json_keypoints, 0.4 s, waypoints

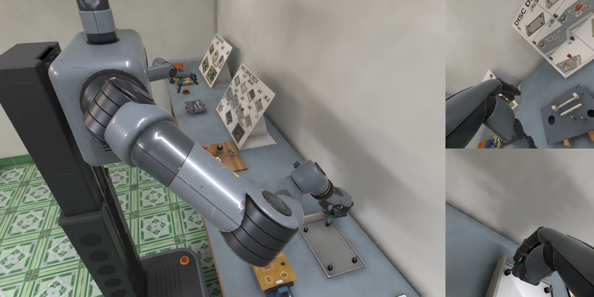R 626 -216 65, 7 -1 -100, 98 -16 7, 6, tips 16 35 123, 24 57 124, 6 58 124, -14 43 57. L 313 752 134, 15 36 -92, -92 -30 -27, 96, tips 17 13 122, 29 -106 123, 6 -107 125, -18 -107 121. Base. Camera 151 -638 714, 21 78 -60, 97 -26 0
{"right": {"points": [617.3, -214.8, 185.2, 612.9, -213.7, 64.5, 638.7, -217.9, 66.4], "thumb": [16.2, 35.1, 123.4], "index": [24.4, 57.2, 124.2], "middle": [5.6, 58.4, 124.1], "ring": [-13.5, 42.8, 56.7]}, "left": {"points": [295.2, 708.6, 244.3, 260.2, 734.4, 118.3, 366.6, 768.7, 149.2], "thumb": [16.9, 12.8, 121.9], "index": [29.1, -106.0, 123.5], "middle": [5.6, -107.0, 124.6], "ring": [-18.0, -107.0, 121.0]}, "base": [0.0, 0.0, 0.000]}

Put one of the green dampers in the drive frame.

{"right": {"points": [618.7, -215.5, 172.4, 616.3, -215.0, 52.0, 636.0, -218.1, 53.3], "thumb": [17.3, 41.8, 121.4], "index": [24.4, 54.2, 123.1], "middle": [5.6, 54.7, 122.4], "ring": [-13.3, 42.9, 56.7]}, "left": {"points": [295.3, 708.9, 244.1, 260.3, 734.7, 118.1, 366.7, 769.0, 149.0], "thumb": [16.8, 12.7, 121.9], "index": [29.1, -105.9, 123.5], "middle": [5.6, -106.9, 124.6]}}
